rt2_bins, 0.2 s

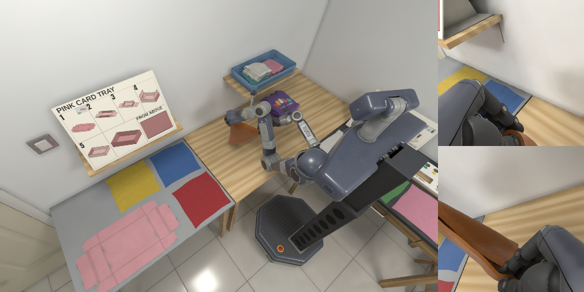R 490 49 179, -10 91 -40, 98 2 -21, 0, tips 16 39 125, 22 52 126, 3 51 125, -13 46 121, -28 49 109. L 585 210 300, 41 -12 -90, -50 -86 -11, 0, tips 14 -38 125, 21 -50 126, 4 -50 126, -13 -47 122, -27 -49 110. Base. Camera -64 766 1225, 47 -35 -81, -57 -82 2

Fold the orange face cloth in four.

0 125 117 140 113 140 147 255 128 128 128 128 128 128 128 128 128 128 128 128 128 128 128 122 128 124 124 130 124 255 128 128 128 128 128 128 128 128 128 128 128 128 128 128 128 128 128 128
